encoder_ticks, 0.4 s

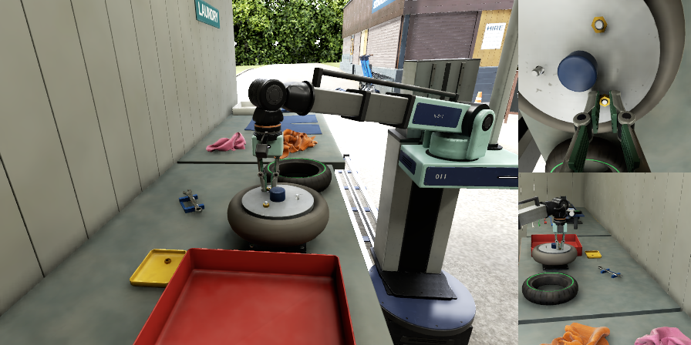R joints 58 101 141 141 0 -101 -57, 439 -616 126, 0 0 -100, -1 -100 0, 12. Torso joints 528. Base. Camera 1134 -547 429, -93 -12 -36, -12 99 -3
2704,3192,141,141,2046,904,1399,12,528,0,0,2048

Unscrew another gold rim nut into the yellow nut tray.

2705,3193,140,140,2047,905,732,0,528,0,0,2048
